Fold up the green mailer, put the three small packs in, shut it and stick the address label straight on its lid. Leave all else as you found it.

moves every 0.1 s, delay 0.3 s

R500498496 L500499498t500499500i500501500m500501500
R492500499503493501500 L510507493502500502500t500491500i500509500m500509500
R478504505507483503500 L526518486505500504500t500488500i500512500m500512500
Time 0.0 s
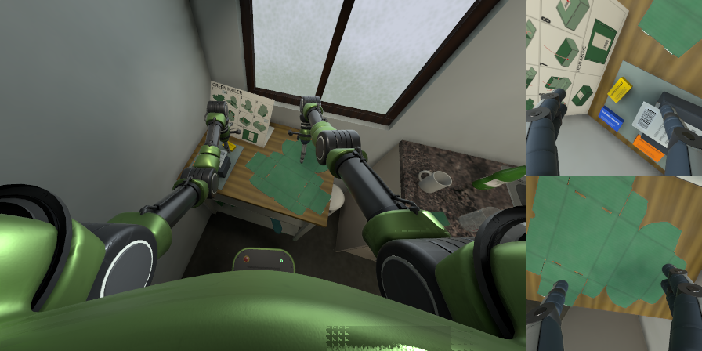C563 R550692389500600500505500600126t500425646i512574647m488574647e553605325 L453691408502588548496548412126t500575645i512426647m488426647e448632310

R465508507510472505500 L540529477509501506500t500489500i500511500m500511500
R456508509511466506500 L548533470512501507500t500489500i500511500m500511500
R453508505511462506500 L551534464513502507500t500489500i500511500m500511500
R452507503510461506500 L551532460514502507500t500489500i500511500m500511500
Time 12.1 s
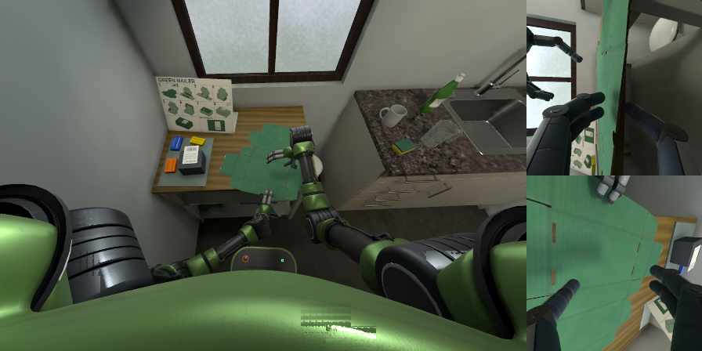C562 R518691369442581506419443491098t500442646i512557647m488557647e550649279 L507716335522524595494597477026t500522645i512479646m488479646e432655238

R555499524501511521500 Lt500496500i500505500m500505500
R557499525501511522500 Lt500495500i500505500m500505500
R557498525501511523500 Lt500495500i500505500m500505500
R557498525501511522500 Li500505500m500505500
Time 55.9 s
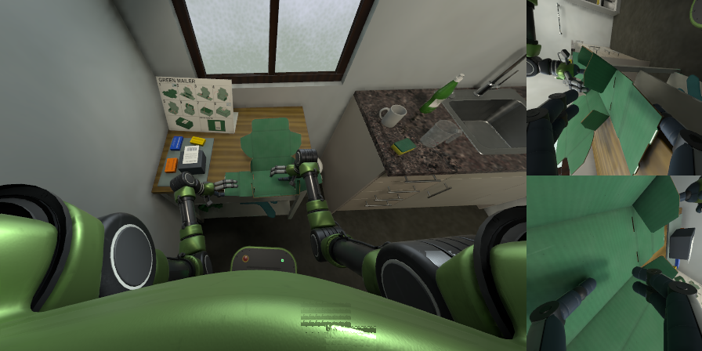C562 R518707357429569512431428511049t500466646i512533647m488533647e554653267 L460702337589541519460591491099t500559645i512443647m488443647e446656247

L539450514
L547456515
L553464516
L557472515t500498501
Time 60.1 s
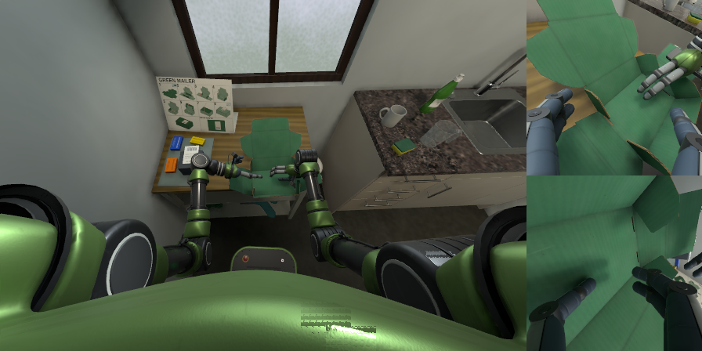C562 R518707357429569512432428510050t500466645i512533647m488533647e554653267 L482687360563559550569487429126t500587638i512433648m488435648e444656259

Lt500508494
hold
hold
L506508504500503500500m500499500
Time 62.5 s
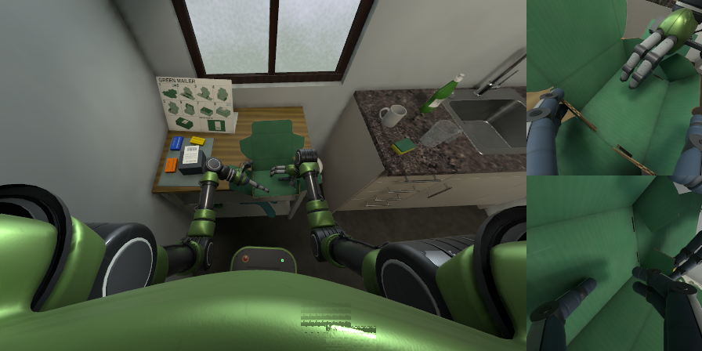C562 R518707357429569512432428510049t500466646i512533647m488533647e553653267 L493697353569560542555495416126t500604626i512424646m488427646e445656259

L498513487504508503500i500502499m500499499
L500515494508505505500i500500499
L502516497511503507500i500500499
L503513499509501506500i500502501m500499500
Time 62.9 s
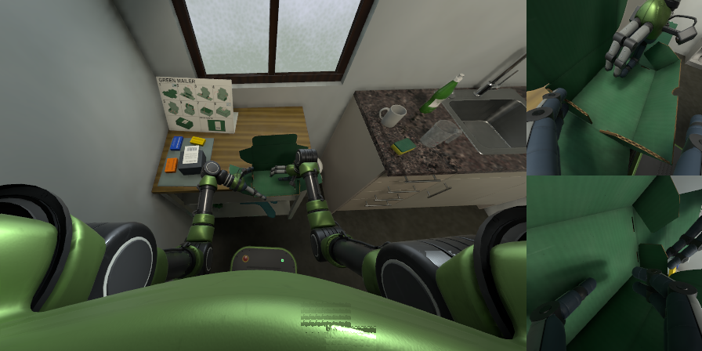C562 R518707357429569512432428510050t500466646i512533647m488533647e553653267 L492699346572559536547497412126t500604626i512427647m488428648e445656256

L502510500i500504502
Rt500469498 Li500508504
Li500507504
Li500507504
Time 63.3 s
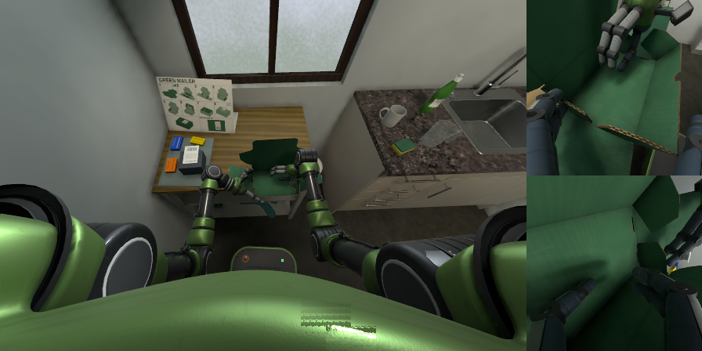C562 R518707357429569512432428510050t500466646i512533647m488533647e553653267 L492702344570559540542511410126t500604626i512423644m488426646e445656253

Li500508504
Lt500484512i500507501m500504500
L502503501t500466520i500508501m500505500
L502503501497499499500
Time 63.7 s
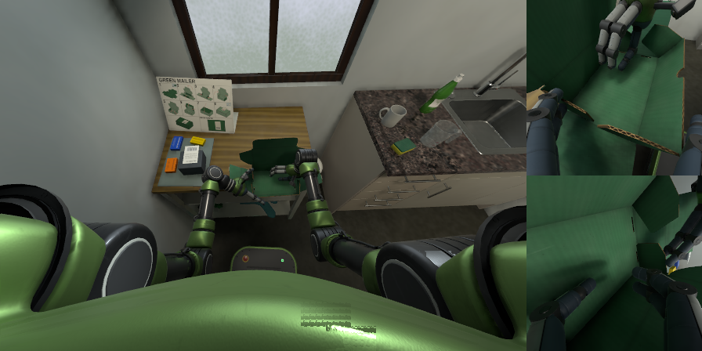C562 R518707357429569512432428510050t500466645i512533647m488533647e553653267 L492703344569559542542514410126t500604626i512423646m488426647e445656252

L502503502497498499500t500478512i500506503m500502501
L502503502497497499500t500489506i500508504m500503502
L503502502496497499500t500491503i500511504m500506502
L503503502496497499500t500491502i500512503m500507501
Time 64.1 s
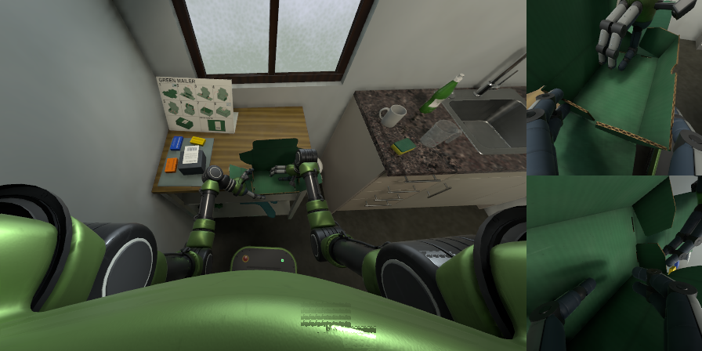C562 R518707357429569512432428510050t500466645i512533647m488533647e553653267 L492703344569559542543514411126t500576644i512424644m488431647e445656252

Rt500470499 L503503502496497499500t500492501i500512503
L503503502496496499500t500493501m500505501
L503503502t500493501i500513504m500505501
L503503502496497499500t500493501m500506501
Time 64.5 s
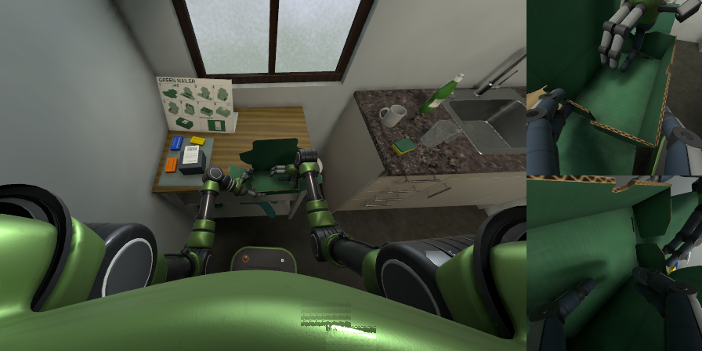C562 R518707357429569512432428510050t500465645i512533647m488533647e554653267 L492702345568559544545513412119t500567648i512426646m488434648e445656251

Rt500471499 L503503502496497499500i500513504m500506501
L503503503495496498500t500494501i500514503m500506501
L503502503495496498500
L503502503495496498500t500497501i500511503m500503501
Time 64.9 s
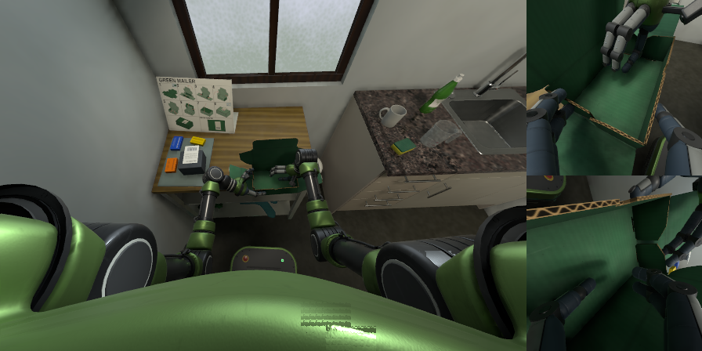C562 R518707357429569512432428510050t500465646i512533647m488533647e554653267 L492702346567559545548513413114t500563648i512427646m488436648e445656251

Lt500499500i500508502m500501500
L502503502t500499500i500507502m500499500
Lt500501500i500506502m500498499
Lt500501500i500505502
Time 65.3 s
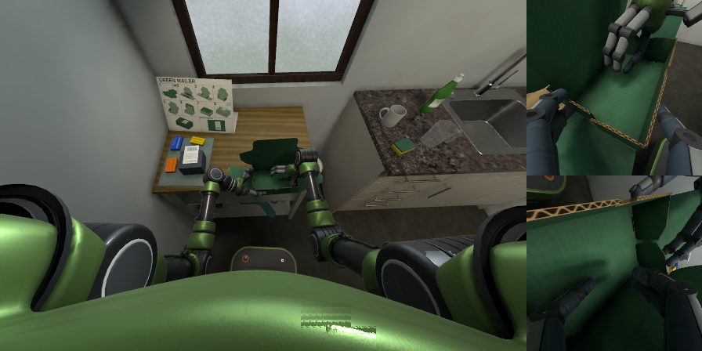C562 R518707358429569512431428510050t500465646i512533647m488533647e553653267 L493702346566559546550511414115t500565647i512429646m488437648e445656250

Lt500501500i500504501m500497499
hold
Lt500501499i500503501
hold
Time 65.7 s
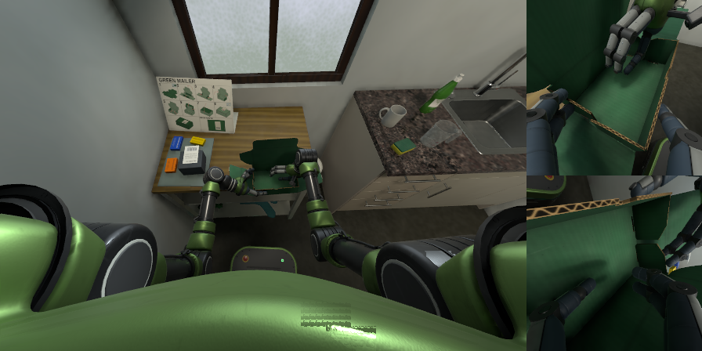C562 R518707358429569512431428510050t500465646i512533647m488533647e553653267 L493702346566559547551511415118t500568646i512429646m488436648e445656250

Rt500472499
hold
Lm500499500
hold
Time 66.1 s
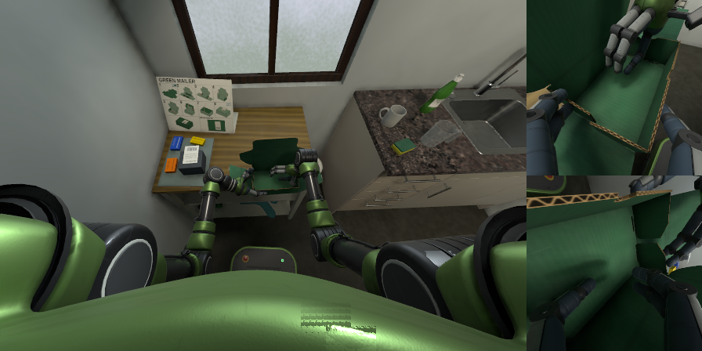C562 R518707358429569512431428510050t500465646i512533647m488533647e553653267 L493702346566559547551510415121t500570645i512428645m488434647e445656250

R502506497t500489501i500496500m500496500
R505489497t500508501i500488500m500488500
R510469498t500505500i500496500m500496500
R517451500t500509498i500495499m500495499 Lt500499501
R525443501t500520494i500488496m500488496
R539448500t500504500i500496500m500496500
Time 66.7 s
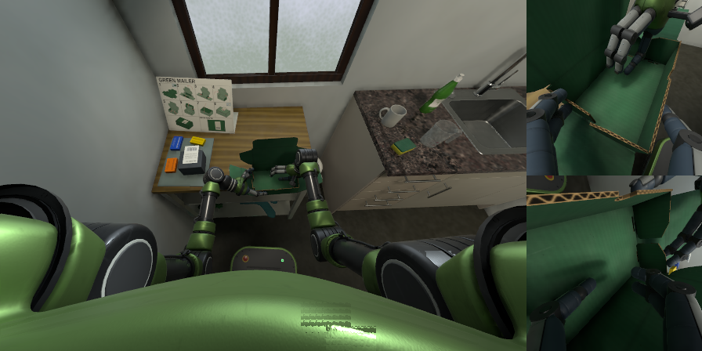C562 R518707357429570512431428510046t500466646i512530647m488530647e553653267 L493701346566559547551510415122t500570645i512428645m488433647e445656249

R552456501t500502501i500497501m500497501
R562465502501501501500t500503500i500497500m500497500 Lt500497501i500507502m500502500
R568472502502501501500t500498501i500501501m500501501 Lt500495501m500503500
R571484501506502503500t500499501 Li500508503
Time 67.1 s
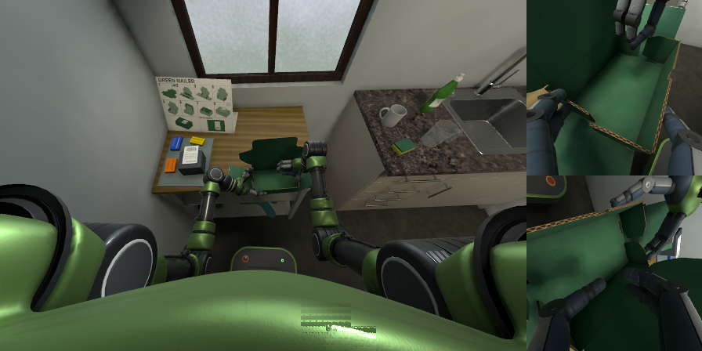C562 R525692357429569512432428511021t500481643i512519645m488519645e555653267 L493702346566559547552510415124t500571645i512427645m488433647e445656249

R573495501510503505500i500502501m500502501
R575504500513504507500 Lt500498501
R576509500514505508500 Li500507502m500501500
R576510500515506508500 Lt500499500
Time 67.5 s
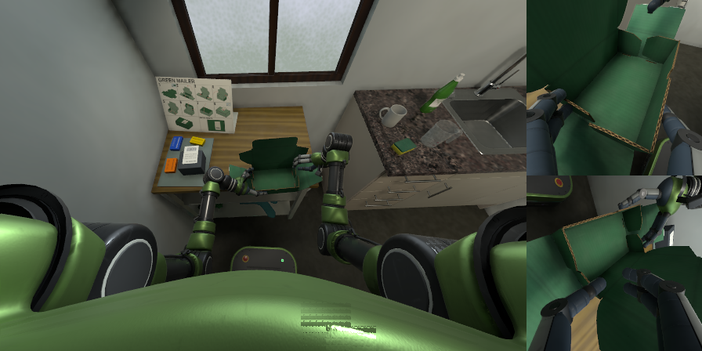C562 R544682357428568514433427510024t500479645i512520646m488520646e559652269 L493702346566559547551510415121t500569646i512427645m488434647e445656249

R573513500514506509500 Lt500499500i500506502m500500501
R560523500511505514500
R543536499507504520500
R523549499503503525500
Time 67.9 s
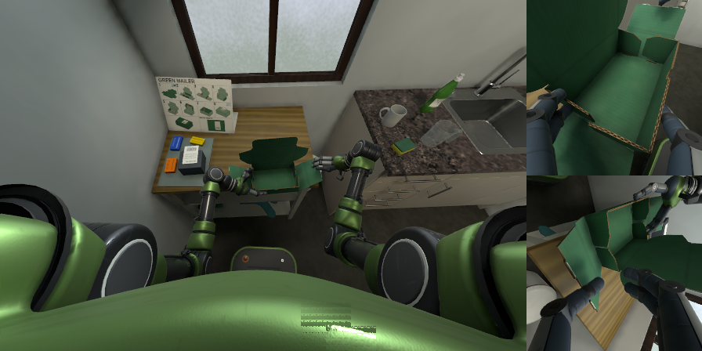C562 R567684358424559526439420502026t500477646i512521647m488521647e565653266 L493702346566559547552510415121t500569646i512427645m488434647e445656249

R505554499501502527500 Lt500500501i500506502
R482546497 Lm500500499
R465533496
R465518495499501502500 Lt500497500i500508502m500502500
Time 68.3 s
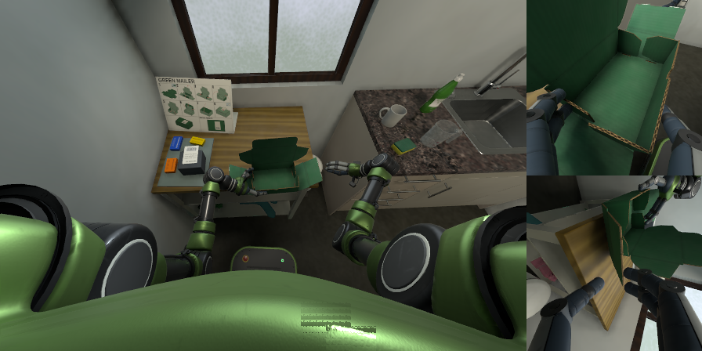C562 R583693359415541534455411497026t500477646i512521647m488521647e573651268 L493702346566559547552510415122t500569646i512426645m488433647e445656249

Lt500494501i500510503m500504501
R489503498 Li500509503
Lt500496501m500502501
Li500508502m500501500
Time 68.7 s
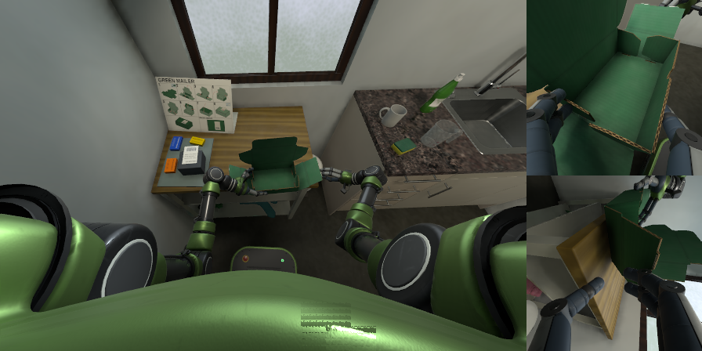C562 R576704358410526535471404497026t500477646i512521647m488521647e573651269 L492702346566559547552510415123t500570646i512427645m488434647e444656249

Lt500499500i500507502
Lm500501500
Lm500500501
R499499499 Lt500499500i500506502m500499500
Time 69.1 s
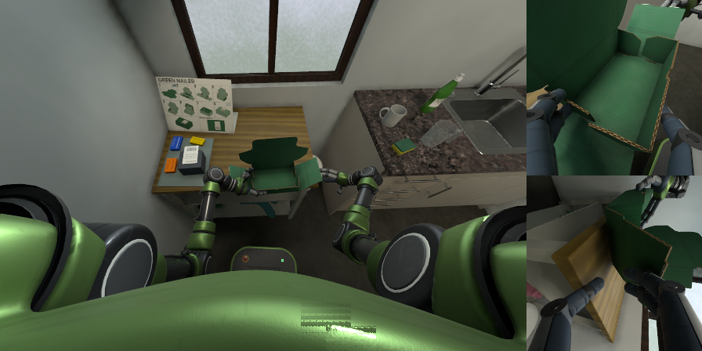C562 R574705357410527535470405498026t500477646i512521647m488521647e572651268 L493702346566559547552510415120t500568646i512427645m488434647e445656249

hold
hold
R499499499 Lt500500501
R498498500500500499500t500496500i500504500m500504500
R491491503501499495500t500488500i500512500m500512500
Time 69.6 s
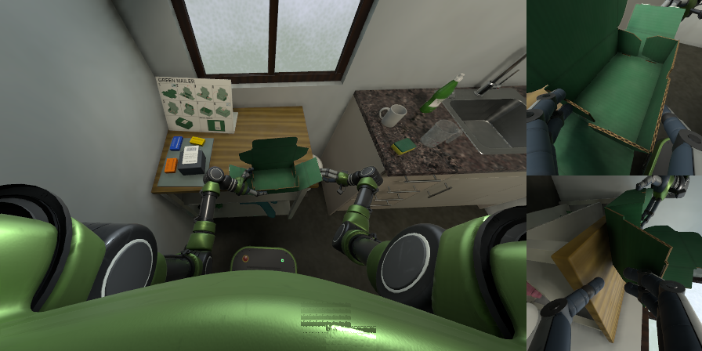C562 R573705357410527535470405498026t500477646i512521647m488521647e572651268 L493702346566559547552510415121t500569645i512427645m488434647e445656249

R482483506501498491500t500489500
R469479505501499494500
R459479501501501499500 Lt500498500m500501500
R453483497502503501500 Lt500497500
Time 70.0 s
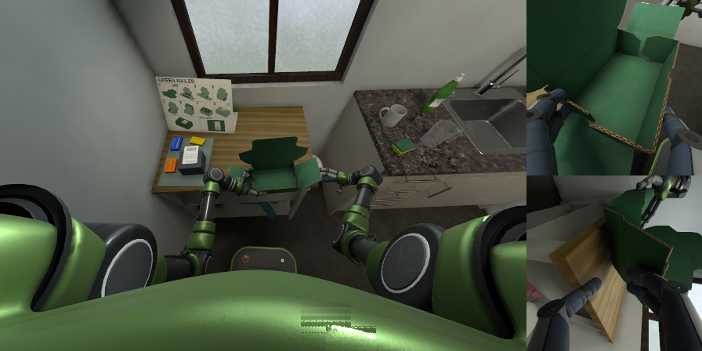C562 R572704358411529535468405497038t500471646i512527647m488527647e571652267 L493702346566559547551510415123t500570646i512426645m488433647e445656249

R451486494503505500500 Li500507502
R452488494503506495500i500501500
R453490494503505491500i500502500 Lt500499501
R457493495504505486500 Li500508503
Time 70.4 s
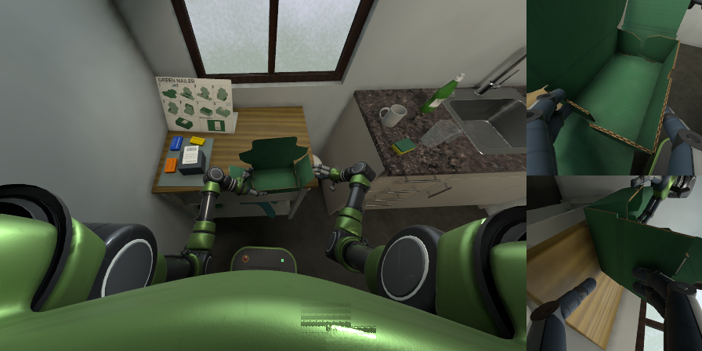C562 R561698359412532536464407497049t500466646i512532647m488533647e566654262 L493702346566559547551510415122t500570645i512426645m488434647e445656249

R462496495505505481500i500503501
R470498495505504478500i500504501 Lt500499500
R477500496506504476500i500505501
R483502497506503475500
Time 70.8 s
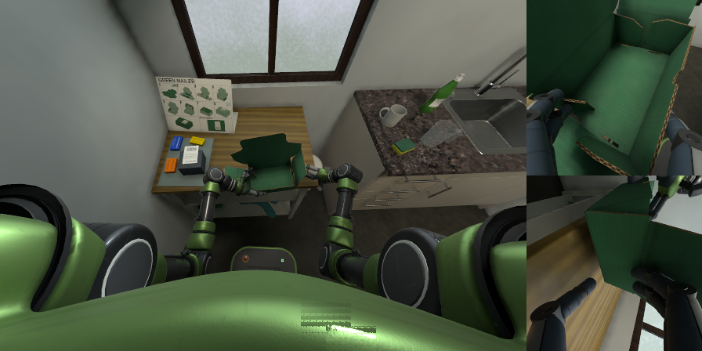C562 R547696357418539542455411496048t500466646i512530646m488533647e559656253 L492702346565559547552510415124t500570646i512424643m488433646e445656249

R486503498505503474500i500508502
R488505499505502473500i500510502
R491505499505502473500 Lt500501500i500504502m500499501
R493506499505501473500i500501500 Lt500501500m500498500
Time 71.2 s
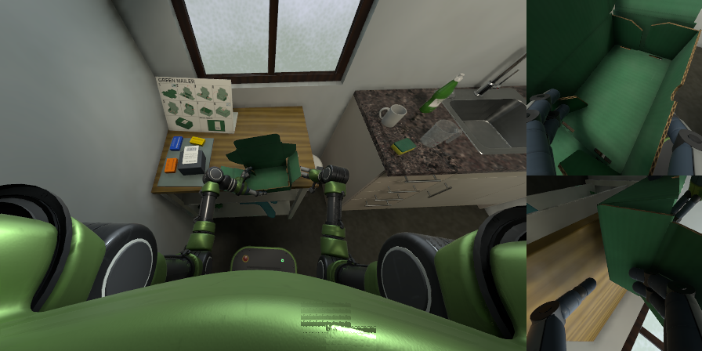C562 R541696356431555547435424493048t500466646i512530646m488533647e555656244 L492702346565560547552509415125t500570645i512424644m488431646e445656249

R494507498505501474500i500497500
R494510498503500474500i500496499
R494512499501499475500
R496510500499499481500
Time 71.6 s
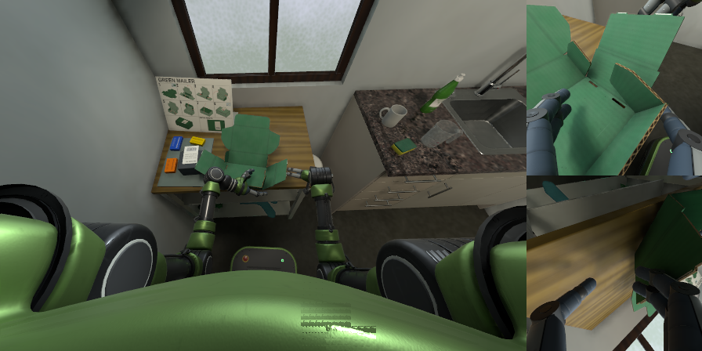C562 R539698356450570551416446492052t500466646i512537647m488533647e555656240 L493703345566560546552508415121t500570645i512431647m488432647e445656249

hold
hold
hold
hold
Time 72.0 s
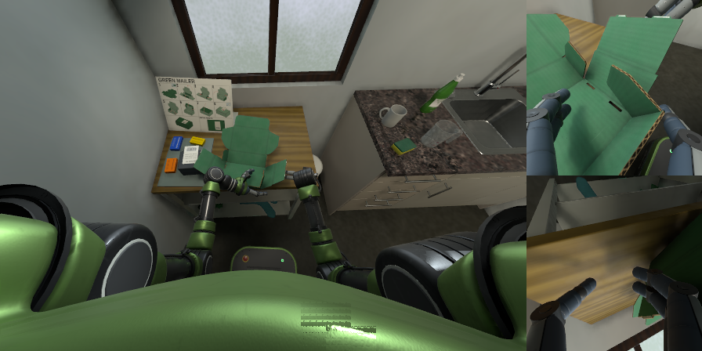C562 R538702356468579552406468491050t500466646i512533646m488533647e556656240 L493703346566560545552508415121t500570645i512431647m488432647e445656250

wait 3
R500500499
R501500499
hold
hold
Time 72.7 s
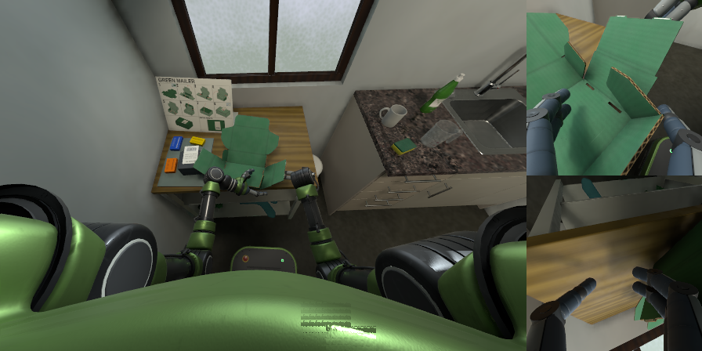C562 R538702356470580552405471491050t500466646i512533646m488533647e556656241 L493703345566560545552508415121t500570645i512431647m488432647e445656249

R500500499
hold
hold
R500506499499499492500t500505500i500495500m500495500
R501513500498499484500
